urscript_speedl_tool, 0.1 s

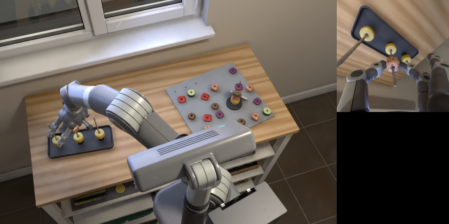R -410 1276 749, -24 97 9, -68 -11 -73, 30, tips 0 -28 175, 30 98 175, 0 25 177, -30 99 175. Base. Camera 2266, 0 84 54, 100 0 0

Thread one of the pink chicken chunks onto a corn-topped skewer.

speedl(in_tool([0.051, -0.012, 0.131, 0.00, -0.63, -0.06]), a=5)
rq_move(230)
set_thumb([0.000, 0.000, 0.000])
set_index([0.000, 0.000, 0.000])
set_middle([0.000, 0.000, 0.000])
set_ring([0.000, 0.000, 0.000])
set_base([0.000, 0.000, 0.00])
